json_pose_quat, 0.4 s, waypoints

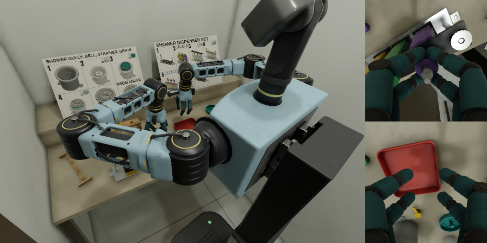R 494 -123 131, 0 0 -100, 94 -33 0, 31, tips 18 -24 131, 19 24 131, -19 24 131, -19 -24 131. L 405 103 165, 0 0 -100, -65 -76 0, 0, tips 19 8 129, 19 -8 129, -19 -8 129, -19 9 129. Base. Camera -116 428 778, 55 -50 -66, -63 -77 6
{"right": {"position": [0.494, -0.123, 0.131], "rotation": [0.000, -0.816, -0.578, 0.002], "gripper": 0.031, "thumb": [0.018, -0.024, 0.131], "index": [0.019, 0.024, 0.131], "middle": [-0.019, 0.024, 0.131], "ring": [-0.019, -0.024, 0.131]}, "left": {"position": [0.405, 0.103, 0.165], "rotation": [0.001, -0.937, 0.349, 0.002], "gripper": 0.000, "thumb": [0.019, 0.008, 0.129], "index": [0.019, -0.008, 0.129], "middle": [-0.019, -0.008, 0.129], "ring": [-0.019, 0.009, 0.129]}, "base": [0.000, 0.000, 0.000]}

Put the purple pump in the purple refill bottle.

{"right": {"middle": [-0.019, 0.023, 0.131]}, "left": {"position": [0.405, 0.104, 0.154], "rotation": [0.001, -0.937, 0.349, 0.000], "thumb": [0.019, 0.004, 0.128], "index": [0.019, 0.000, 0.126], "middle": [-0.019, 0.000, 0.126], "ring": [-0.019, 0.001, 0.126]}}
